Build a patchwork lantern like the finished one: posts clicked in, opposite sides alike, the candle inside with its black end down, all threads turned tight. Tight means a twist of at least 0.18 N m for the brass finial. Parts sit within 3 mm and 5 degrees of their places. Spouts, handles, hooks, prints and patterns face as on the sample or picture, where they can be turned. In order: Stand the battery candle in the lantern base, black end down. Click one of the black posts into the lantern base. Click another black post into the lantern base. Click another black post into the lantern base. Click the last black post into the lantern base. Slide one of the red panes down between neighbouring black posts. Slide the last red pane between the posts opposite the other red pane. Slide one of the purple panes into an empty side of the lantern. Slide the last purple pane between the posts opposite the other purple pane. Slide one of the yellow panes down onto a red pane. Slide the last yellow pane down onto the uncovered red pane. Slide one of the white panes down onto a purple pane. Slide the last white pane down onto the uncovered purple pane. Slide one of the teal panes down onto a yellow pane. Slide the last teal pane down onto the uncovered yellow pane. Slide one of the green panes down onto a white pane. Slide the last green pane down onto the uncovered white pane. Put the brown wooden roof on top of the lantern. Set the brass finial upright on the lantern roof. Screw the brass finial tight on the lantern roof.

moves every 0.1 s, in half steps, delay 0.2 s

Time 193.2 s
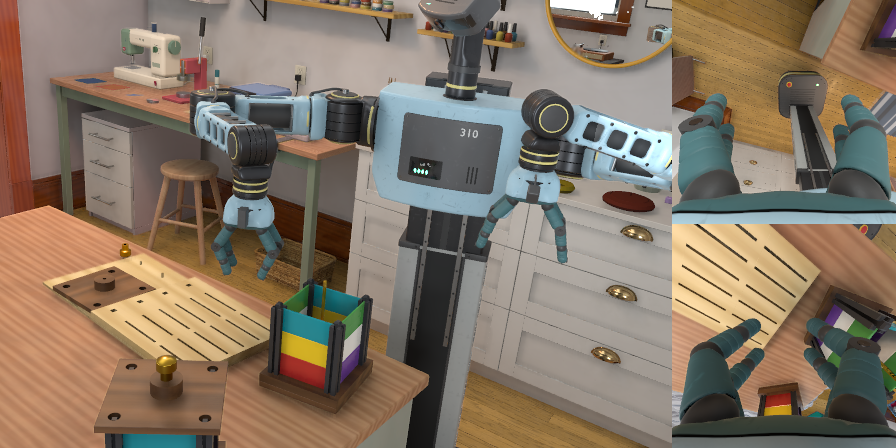C521 R467634542500600499599500490045t519469631i519531631m481531631r481469631e441584614 L584608527500600500404500529112t519566631i519434631m481434631r481566631e657574536

R395528565499462502500
R395528565499462502500
R395528565501462503500
R395530565501462503500
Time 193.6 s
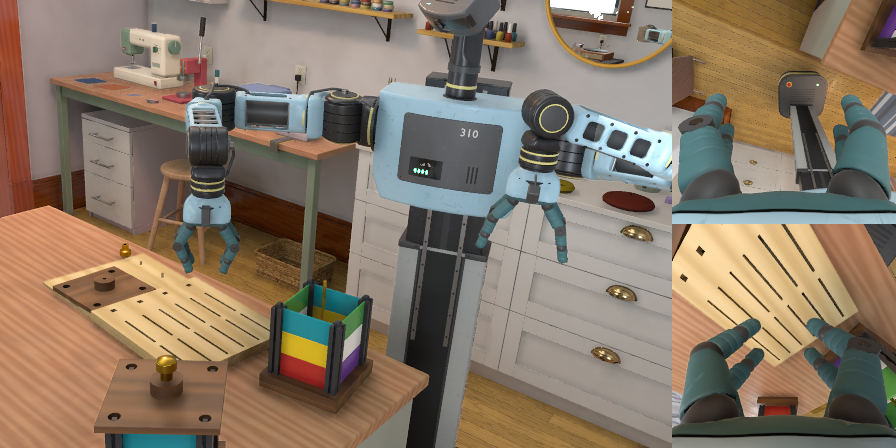C521 R447639553501600499599499514046t519469631i519531631m481531631r481469631e440584630 L584608527500600500404500529112t519566631i519434631m481434631r481566631e657574536

R395530565501462503500
R398532564501462503500
R398532564501462503500
R398534564501462503500
